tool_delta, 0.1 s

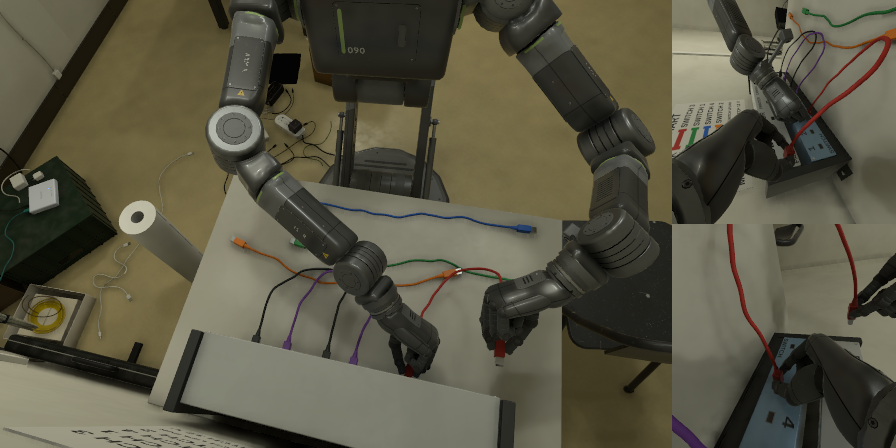R 63 800 89, -12 72 -68, 98 -2 -20, 3, tips 17 33 124, 16 57 125, 7 45 62, -10 43 56, -22 42 51. L 193 688 113, -16 69 -70, 98 0 -22, 3, tips 15 -34 124, 16 -58 125, 7 -45 63, -10 -43 56, -22 -41 51. Camera 1653, -8 90 43, 100 9 0

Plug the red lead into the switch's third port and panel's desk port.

R497497504500500500497t500519494i503483493r500499500l500500500 L500500500500500500497t502485495i502514495m500500500r500500500l501501500
